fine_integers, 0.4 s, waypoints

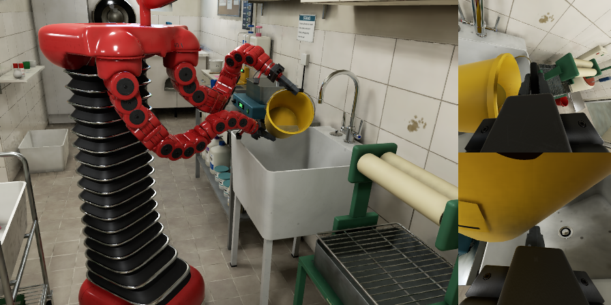R 423 473 896, 41 77 -50, 48 -64 -60, 0. L 528 422 1144, 82 10 -56, 47 -68 56, 15. Camera 1031 -1070 1448, -45 82 -36, 87 49 4
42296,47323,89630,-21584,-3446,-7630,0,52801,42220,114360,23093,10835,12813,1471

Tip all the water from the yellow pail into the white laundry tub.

41257,48140,89957,-21183,-3610,-7424,0,52018,42798,114496,23083,10905,12950,0
